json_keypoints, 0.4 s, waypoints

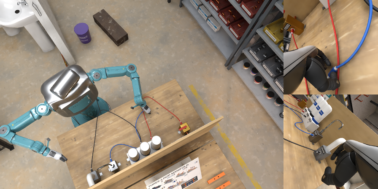R 483 -335 179, 36 5 -93, 81 48 34, 14, tips 17 27 107, 17 68 108, 6 44 74. L 514 427 3, -29 6 -95, -93 -26 27, 12, tips 18 -27 106, 17 -66 108, 6 -43 74. Base. Camera 1022 73 1897, -32 21 -93, 62 79 -3
{"right": {"points": [439.6, -341.6, 290.5, 469.4, -343.5, 173.0, 496.8, -327.2, 184.7], "thumb": [17.2, 26.6, 106.7], "index": [17.3, 67.6, 108.3], "middle": [6.0, 43.6, 73.9]}, "left": {"points": [548.7, 420.0, 117.3, 498.6, 422.7, 7.1, 528.7, 431.3, -1.6], "thumb": [17.7, -27.2, 106.4], "index": [17.3, -66.0, 107.8], "middle": [6.4, -43.3, 73.8]}, "base": [0.0, 0.0, 0.000]}

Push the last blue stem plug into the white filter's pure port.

{"right": {"points": [439.6, -341.6, 290.4, 469.3, -343.5, 172.9, 496.9, -327.1, 184.6], "thumb": [17.9, 26.8, 106.7], "index": [17.3, 67.5, 108.2], "middle": [6.0, 43.7, 73.8]}, "left": {"points": [536.7, 427.0, 118.5, 513.5, 438.2, 0.7, 536.3, 443.1, -1.0], "thumb": [17.7, -31.6, 105.2], "index": [18.1, -62.1, 106.6], "middle": [6.4, -43.4, 72.2]}, "base": [0.0, 0.1, 0.000]}
